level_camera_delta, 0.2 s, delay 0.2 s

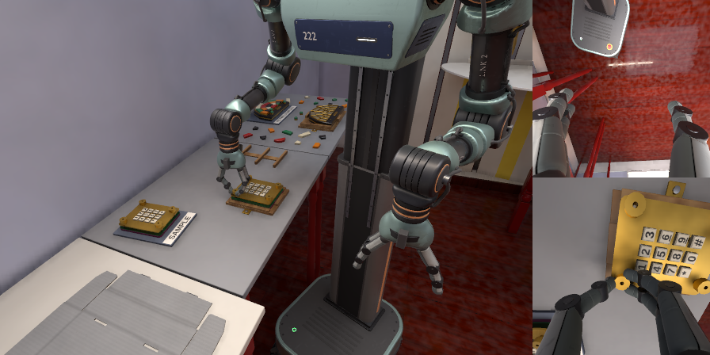R -135 571 856, 0 100 0, 97 0 -25, 9, tips 0 -15 145, 12 11 146, -12 11 146. L 229 505 435, 0 100 0, 85 0 -52, 126, tips 0 75 145, 12 -74 147, -12 -74 147. Base. Camera 621, -3 53 85, 100 6 0

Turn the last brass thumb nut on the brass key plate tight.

R500500500500606500491t500524488i500483492m500483493 L500500500 B500500500
